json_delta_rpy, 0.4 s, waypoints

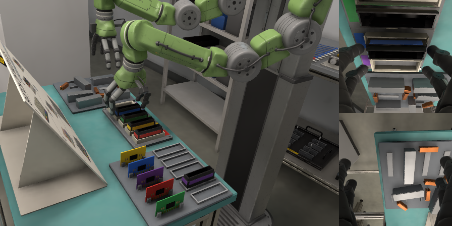R 451 -334 97, 0 0 -100, 0 100 0, 126, tips 18 -74 147, 18 74 147, -18 74 147, -18 -74 147. L 492 -69 43, 0 -24 -97, 100 0 0, 91, tips 18 54 146, 18 -54 146, -18 -53 147, -18 53 146. Base. Camera 890 718 542, -51 -70 -51, -84 54 10

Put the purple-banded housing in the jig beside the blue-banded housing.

{"right": {"position": {"x": 0.8, "y": 0.8, "z": -0.3}, "rotation": {"roll": -0.1, "pitch": -0.1, "yaw": 0.0}}, "left": {"position": {"x": -0.7, "y": 6.6, "z": 23.3}, "rotation": {"roll": -0.6, "pitch": 0.2, "yaw": -0.5}, "grip": 0.72, "thumb": {"thumb_x": 0.0, "thumb_y": -0.2, "thumb_z": 0.0}, "index": {"index_x": 0.0, "index_y": 0.7, "index_z": 0.1}, "middle": {"middle_x": 0.0, "middle_y": 0.0, "middle_z": -0.3}, "ring": {"ring_x": 0.0, "ring_y": -0.1, "ring_z": -0.1}}, "base": {"forward": 0.2, "left": -0.3, "turn_left": 0.0}}
